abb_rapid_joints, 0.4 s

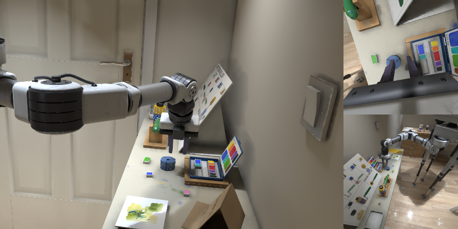R joints 86 94 -91 101 -76 71 -32, 714 -245 66, 25 23 -94, 71 -70 2, 32. Torso joints 578. Base. Camera 95 -898 464, 63 71 -31, 76 -64 9
MoveAbsJ [85.7,94.4,-91.0,100.7,-76.2,71.0,-32.5], vmax, fine, tool0;
g_MoveTo 31.9;
Set_torso [577.7];
Set_base [0.0,0.0,0.0];

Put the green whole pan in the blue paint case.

MoveAbsJ [91.4,96.0,-92.3,118.1,-80.0,66.7,-18.2], vmax, fine, tool0;
g_MoveTo 31.8;
Set_base [-0.1,-0.1,0.0];
